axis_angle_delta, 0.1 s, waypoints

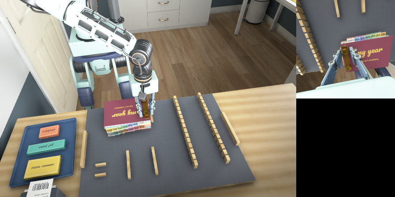R 475 204 105, 0 0 -100, 7 -100 0, 32. Base. Camera 1020 153 745, -69 8 -72, 16 99 -5

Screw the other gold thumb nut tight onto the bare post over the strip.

position: -0.1 0.1 0.0; rotation: 0.00 0.00 1.00 16.8; gripper: 3.1
base: 0.0 0.0 0.0
